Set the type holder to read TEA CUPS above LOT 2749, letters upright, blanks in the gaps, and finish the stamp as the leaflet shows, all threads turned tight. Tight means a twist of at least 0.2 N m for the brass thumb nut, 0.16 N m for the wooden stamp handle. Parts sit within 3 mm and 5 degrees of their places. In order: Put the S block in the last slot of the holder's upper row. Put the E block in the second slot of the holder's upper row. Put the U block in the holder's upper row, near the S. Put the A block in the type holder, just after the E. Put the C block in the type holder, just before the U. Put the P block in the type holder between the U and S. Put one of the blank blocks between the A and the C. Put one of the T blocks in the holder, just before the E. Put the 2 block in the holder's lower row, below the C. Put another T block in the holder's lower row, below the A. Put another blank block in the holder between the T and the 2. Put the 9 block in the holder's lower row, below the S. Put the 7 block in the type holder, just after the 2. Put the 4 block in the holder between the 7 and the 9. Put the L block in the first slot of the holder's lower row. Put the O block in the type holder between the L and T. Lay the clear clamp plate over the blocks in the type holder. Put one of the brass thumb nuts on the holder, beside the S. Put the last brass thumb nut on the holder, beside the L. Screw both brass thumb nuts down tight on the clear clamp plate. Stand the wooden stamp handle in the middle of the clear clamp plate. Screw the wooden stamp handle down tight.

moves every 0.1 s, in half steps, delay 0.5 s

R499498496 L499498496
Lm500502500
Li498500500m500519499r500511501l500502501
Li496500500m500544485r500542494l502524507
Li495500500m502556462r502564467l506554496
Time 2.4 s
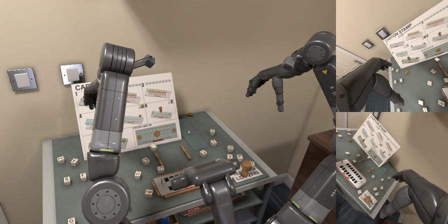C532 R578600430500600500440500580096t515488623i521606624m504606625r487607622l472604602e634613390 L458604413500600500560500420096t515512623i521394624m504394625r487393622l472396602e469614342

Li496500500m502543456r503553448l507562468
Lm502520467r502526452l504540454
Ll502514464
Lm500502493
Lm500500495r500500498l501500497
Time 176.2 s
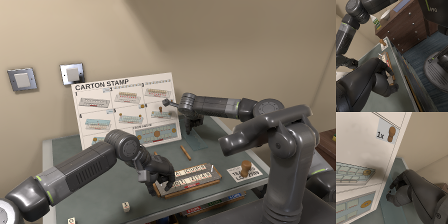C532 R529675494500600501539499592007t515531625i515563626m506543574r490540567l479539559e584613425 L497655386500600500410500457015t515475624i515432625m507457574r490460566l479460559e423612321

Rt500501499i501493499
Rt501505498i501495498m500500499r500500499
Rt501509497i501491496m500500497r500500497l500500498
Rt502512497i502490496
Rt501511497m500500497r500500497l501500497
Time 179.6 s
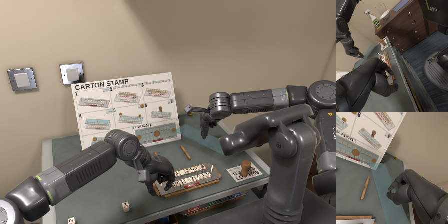C532 R539656457500600501489499599000t515537624i516555625m506545563r490543557l478541551e619593419 L497655386500600500410500457015t515475624i515432625m507457574r490460566l479460559e423612321

R484496463499470502500
R484496463500470500500
R486496464500470500500e506498496
R485496462500472500500
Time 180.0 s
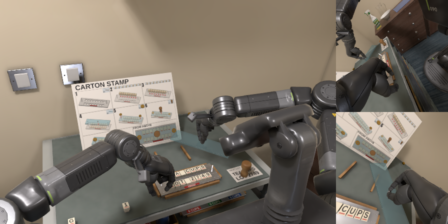C532 R535656449500600501468499595000t515537624i516555625m506545563r490543557l478541551e621593419 L497655386500600500410500457015t515475624i515432625m507457574r490460566l479460559e423612321

R486496464500472500500
R484494463499470502500
R484496463497470501500
R486496464500470500500
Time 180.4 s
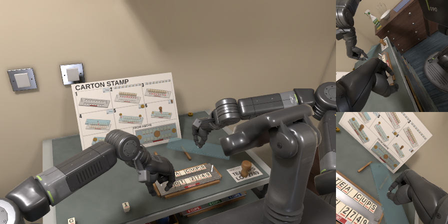C532 R531655442500600501447499585000t515537624i516555625m506545563r490543557l478541551e623594419 L497655386500600500410500457015t515475624i515432625m507457574r490460566l479460559e423612321

R485496462500470500500
R485496462499472502500
R486498464500472500500
R485500466500472500500e492502503
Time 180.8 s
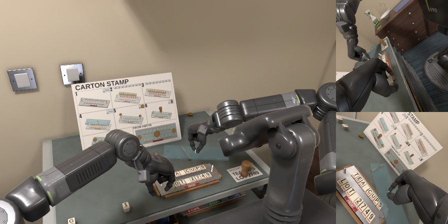C532 R528655434500600500431499572000t515537624i516555625m506545563r490543557l478541551e624595419 L497655386500600500410500457015t515475624i515432625m507457574r490460566l479460559e423612321

R486502469500474500500e494502504
R491504473499478502500e496508505
R494510479497484501500e496508505
R498516486498490499500e493510505
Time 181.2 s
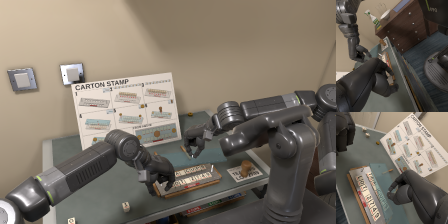C532 R525655427500600501417499555000t515537624i516555625m506545563r490543557l478541551e624596420 L497655386500600500410500456015t515475624i515432625m507457574r490460566l479460559e423612321

R499516493500494500500
R500512496
hold
R503500499
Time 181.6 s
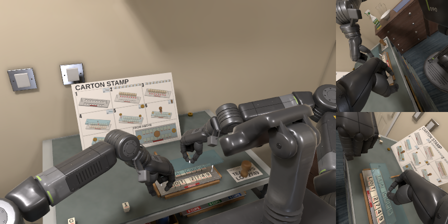C532 R522657421500600500409500541000t515537624i516555625m506545563r490543557l478541551e623597421 L497655386500600500410500457015t515475624i515432625m507457574r490460566l479460559e423612321

hold
hold
hold
R501496498502504501500
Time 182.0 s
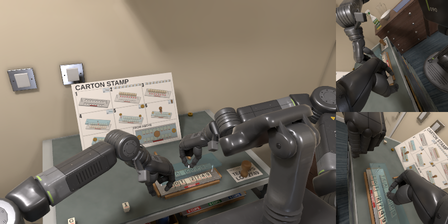C532 R522660420500600500408500538000t515537624i516555625m506545563r490543557l478541551e622599421 L497655386500600500410500457015t515475624i515432625m507457574r490460566l479460559e423612321

R501496498504506502500
R501498498505506503500
R503502499505506503500
R503504499
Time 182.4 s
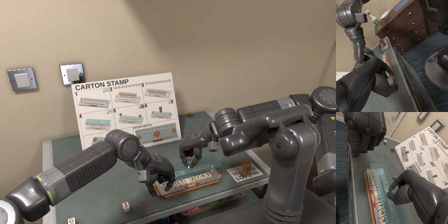C532 R522660420500600500408500538000t515537624i516555625m506545563r490543557l478541551e622599421 L497655386500600500410500457015t515475624i515432625m507457574r490460566l479460559e423612321

R503506499
R502510496
R501510498
R501508498
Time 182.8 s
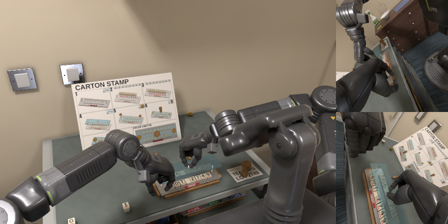C532 R521660420498600503409497542000t515537624i516555625m506545563r490543557l478541551e622598421 L497655386500600500410500457015t515475624i515432625m507457574r490460566l479460559e423612321

R503508499
R504510497
R503510499
R501508498
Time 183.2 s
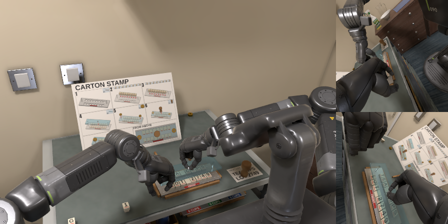C532 R522662420498600503410497543000t515537624i516555625m506545563r490543557l478541551e622599422 L497655386500600500410500456015t515475624i515432625m507457574r490460566l479460559e423612321

R501508498
R501508498
R503508499
R503508499
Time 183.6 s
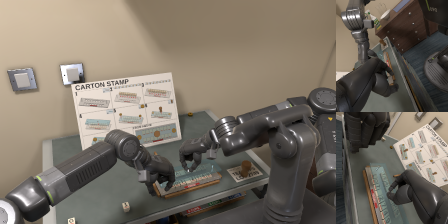C532 R522665420498600503410497543000t515537624i516555625m506545563r490543557l478541551e621601422 L497655386500600500410500457015t515475624i515432625m507457574r490460566l479460559e423612321

R503508499e497502501
Re498496499
R501496498
hold
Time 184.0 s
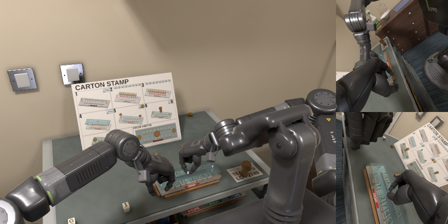C532 R522668420498600503410497543000t515537624i516555625m506545563r490543557l478541551e621602423 L497655386500600500410500457015t515475624i515432625m507457574r490460566l479460559e423612321

hold
hold
hold
hold
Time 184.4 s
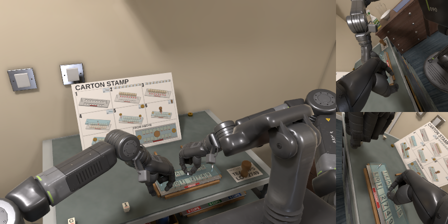C532 R522668420498600503410497543000t515537624i516555625m506545563r490543557l478541551e620602423 L497655386500600500410500457015t515475624i515432625m507457574r490460566l479460559e423612321

Rt500508498i501492498 L501484498
Rt500503499i500497499 L503466499
R503486499t500499500i500501500 L503440499
R503470499 L503416499
R501440498t501498500i500502500 L503406499
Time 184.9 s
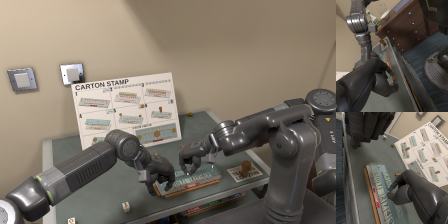C532 R522668420498600503410497543000t515537624i516555625m506545563r490543557l478541551e620602423 L497655386500600500410500457015t515475624i515432625m507457574r490460566l479460559e423612321

R502414496t500495500i499506500m500500502r500499502l500499501 L504414497e514462507
R503392499t500493500i499509500m500497504r500498504l500499504 L502438496
R503378499m500500505r500499503l500499503 L501460498
R501386498m500498505r500497504l501499505 L501480498
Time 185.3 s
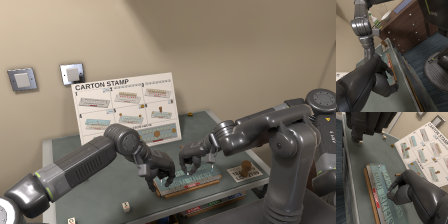C532 R522667421498600503410497543000t514536624i516556626m506545563r490543557l478541551e621601422 L497646386500600500410500457015t515475624i515432625m507457574r490460566l479460559e424609321

R501408498m500500507r500499505l501500503e500468482
R501438498l500500503e498476486 L503498499
R501462498m500501504r500501503l500500502
R501482498r500500502
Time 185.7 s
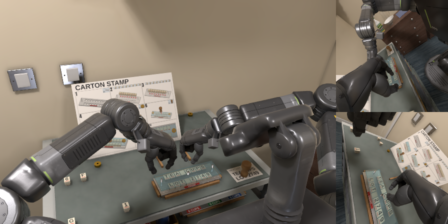C532 R522648421498600504410497543007t515531624i516562625m507543566r490541559l478540553e623593418 L497631386500600500410500456015t515475624i515432625m507457574r490460566l479460559e426603322

hold
R504498497r500500501l501500501
hold
R503500499 L501500498
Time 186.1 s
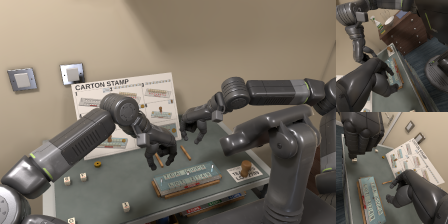C532 R522631420498600503410497543010t515529624i515565625m507543573r490540564l478540557e623588415 L497629386500600500410500456015t515475624i515432625m507457574r490460566l479460559e426603323

R502510501l500499501e494536522 L500510500e493536519
R499528502498500499500e486580542 L501526503498500499500e487578540
R499546506e481610553 L500544504e483606552
R499556506498500499500e480614550 L500554504e488612552
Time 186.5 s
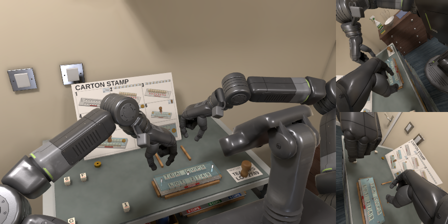C532 R521629420498600503410497543010t515529624i515565625m507544574r490540566l478540558e623588415 L497629386500600500410500456015t515475624i515432625m507457574r490460566l479460559e426603322

R501550503e480600541 L501550503e491600547
R502546496e480590537 L502546496e492588543
R503544495e476588535 L503544495e494586544
R502542496e474586534 L502542496e497584547
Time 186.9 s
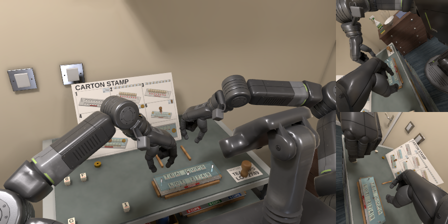C532 R521634420499600503410498543010t515529624i515565625m507544574r490540566l478539560e621602422 L497634386500600499410500457015t515475624i515432625m507457574r490460566l479460559e424617329

R502540496e470588534 L504540497e499584553
R503528495e466580533 L504530495e503576557
R504514493502500501500e465564525 L505516494e507560554
R503498493e475534515 L503500493502500501500e508532535
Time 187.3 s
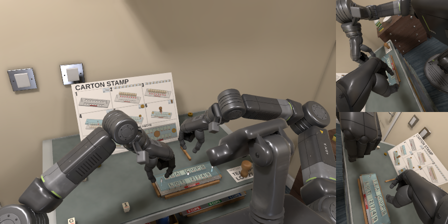C532 R521644422499600502410498543010t515529624i515565625m507544574r490540566l478539560e618618429 L497644387501600499410500456015t515475624i515432625m507457574r490460566l479460559e422633336

R503492493e489512504 Le505510513
hold
hold
R501504503
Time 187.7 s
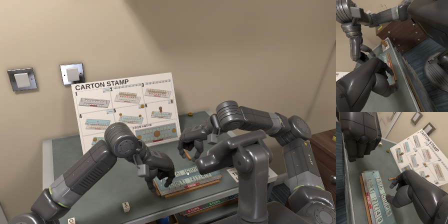C532 R521653421498600502410498543010t515529624i515565625m507544574r490540566l478539560e610639437 L497653387501600499410500456015t515475624i515432625m507457574r490460566l479460559e422653349

Li500499500
Lt500507502i501491502m499499508
Lt500519502i503479502m498494527
Lt500530500i506470500m497469546
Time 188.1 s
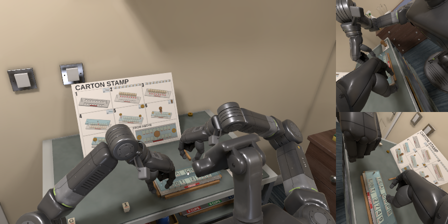C532 R522652420498600503410497543010t515529624i515565625m507544574r490540566l478539560e609640438 L497653386500600500410500456015t515475624i515432625m507457574r490460566l479460559e422654351

Lt500530497i507475498m498440542
Lt500521497i506482497m500450525
Lm503467505
Lm503486499
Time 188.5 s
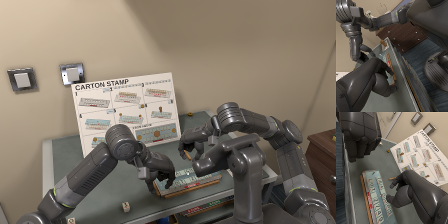C532 R522653421498600503410497543010t515529624i515565625m507544574r490540566l478539560e609640438 L497653386500600500410500456017t515476624i515430626m506457575r490460566l479460559e422654351

hold
R503498504500502500500t500495500i499505500 L499498502t500496501i500504501m501506500
R505500513500506500500t500493500i499507500 L492500507500496500500t500491501i500510501m500512500
R507502532496514503500i500506500 L478504518500492500500t500486501i500512501m500512500
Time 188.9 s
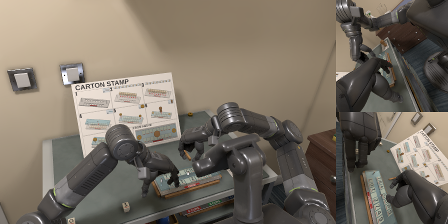C532 R522653420498600503410497543010t515529624i515565625m507544574r490540566l478539560e609640438 L497653386500600500410500456095t515510623i523396625m504403626r490460566l479460559e422654351

R508506557494526504500 L459508534500486500500t500487500i500512500m500511500
R511508583490536506500 L442512550500480500500t500488500i500511500m500512500
R514510604489546508500 L427514563500476500500t500488500i500511500m500512500
R516510619490554511500 L417516571502474501500t500486500i500511500m500512500
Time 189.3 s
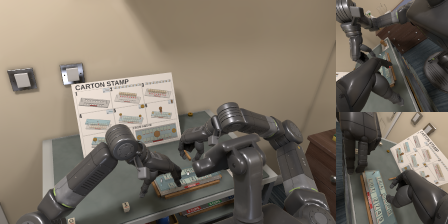C532 R522653421498600503410497544013t515527624i515567625m507544574r490540566l478539560e609640438 L497653387500600500410500456096t515510624i524397625m506399625r490460566l479460559e422655351

R519512625489556513500 L412518575502470501500t500488500i500511500m500512500
R519512625490556515500e513514500 L411518574502470501500t500490500i500511500m500505500
R518512622493556514500e506512501 L413518573501470503500t500498500i500505500m500505500
R519512625495556515500e495508502 L412518575501470503500t500498500i500505500m500503500
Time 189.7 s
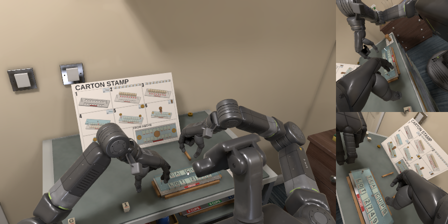C532 R523654435495600498422497562020t515522624i515571625m507544574r490540566l478539560e614644438 L487655395501600500416500446066t515494624i523412626m506414625r490460566l479460559e420658347

R518512622497556516500 L412516575502470501500t500501500i500501500m500501500
R518512622498558517500 L412516575502470501500t500495499i500504499m500502499r500500499l500500499
R517512621500558518500 L416518573502472501500t500498500i500501500m500501500r500501500l500501500
R515512621501556516500 L424520565502474501500t500496500i500502500m500502500r500500499e507496521
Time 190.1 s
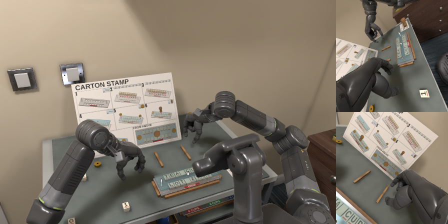C532 R526657462484598494453498588021t515522624i515571625m507544574r490540566l478539560e616647438 L468659411501600500429501429039t515480624i523426626m506426625r490460566l479460559e420661345

R517512621503556517500e451498505 L438524554504478502500t500501500i500499500m500500501r500500501
R514512618506556516500 L457524537504484502500t500501500
R515508616510556516500 L481520517t500501500
R512514604508550515500 L496518503
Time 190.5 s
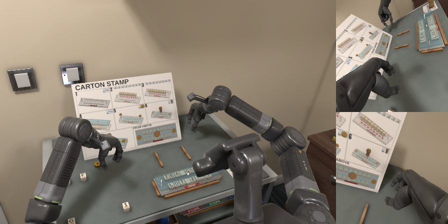C532 R530660489471596499493498600021t515522624i515571625m507544574r490540566l478539560e612649439 L449664427501600500446500416035t515478624i523429625m506428625r490460566l479460559e421661348

R510518585507542512500
R507522559507530508500
R502522528505516503500
R501518507
